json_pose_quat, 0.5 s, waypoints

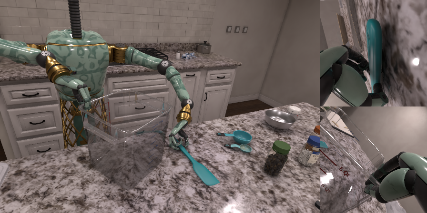R 453 -25 219, 35 20 -91, 79 46 41, 0, tips 13 38 103, 16 48 104, 4 51 105. L 516 321 7, 71 8 -70, -11 99 -1, 8, tips 14 -24 90, 15 -53 91, 5 -37 58. Camera 1053 -68 529, -79 40 -45, 42 91 8
{"right": {"position": [0.453, -0.025, 0.219], "rotation": [0.104, 0.488, 0.848, 0.180], "gripper": 0.000, "thumb": [0.013, 0.038, 0.103], "index": [0.016, 0.048, 0.104], "middle": [0.004, 0.051, 0.105]}, "left": {"position": [0.516, 0.321, 0.007], "rotation": [0.389, -0.054, 0.920, 0.019], "gripper": 0.008, "thumb": [0.014, -0.024, 0.090], "index": [0.015, -0.053, 0.091], "middle": [0.005, -0.037, 0.058]}}

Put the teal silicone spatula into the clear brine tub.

{"right": {"rotation": [0.104, 0.488, 0.847, 0.181], "thumb": [0.018, 0.068, 0.082], "index": [0.016, 0.026, 0.092], "middle": [0.004, 0.039, 0.099]}, "left": {"position": [0.535, 0.322, 0.081], "rotation": [0.368, -0.054, 0.928, 0.018], "gripper": 0.000, "thumb": [0.015, -0.029, 0.088], "index": [0.016, -0.046, 0.089], "middle": [0.005, -0.037, 0.054]}}
